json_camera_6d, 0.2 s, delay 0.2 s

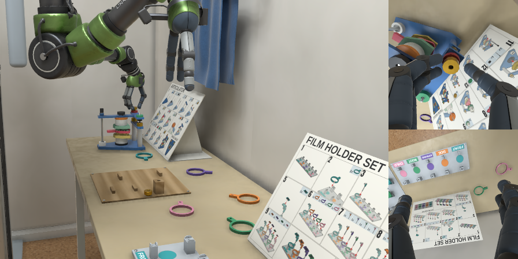R -24 -99 813, -3 97 22, -21 -22 95, 126, tips 0 -75 146, 12 74 147, -12 74 147. L -266 -106 1889, -4 98 20, 64 -12 76, 33, tips 0 26 145, 12 -24 146, -12 -24 147. Base. Camera 481, 3 -98 -22
{"right": {"position": [-0.024, -0.099, 0.813], "rotation": [-0.976, 0.015, -0.216, -0.214, -0.222, 0.951], "gripper": 0.126, "thumb": [0.000, -0.075, 0.146], "index": [0.012, 0.074, 0.147], "middle": [-0.012, 0.074, 0.147]}, "left": {"position": [-0.266, -0.106, 1.889], "rotation": [-0.765, -0.159, 0.624, 0.643, -0.124, 0.756], "gripper": 0.033, "thumb": [0.000, 0.026, 0.145], "index": [0.012, -0.024, 0.146], "middle": [-0.012, -0.024, 0.147]}, "base": [0.000, 0.000, 0.000]}

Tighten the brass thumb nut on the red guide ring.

{"right": {"position": [-0.024, -0.099, 0.813], "rotation": [-0.976, 0.014, -0.216, -0.214, -0.222, 0.951], "gripper": 0.126, "thumb": [0.000, -0.075, 0.146], "index": [0.012, 0.074, 0.147], "middle": [-0.012, 0.074, 0.147]}, "left": {"position": [-0.266, -0.106, 1.889], "rotation": [-0.764, -0.160, 0.625, 0.643, -0.124, 0.755], "gripper": 0.023, "thumb": [0.000, 0.021, 0.146], "index": [0.012, -0.020, 0.147], "middle": [-0.012, -0.020, 0.147]}, "base": [0.000, 0.000, 0.000]}
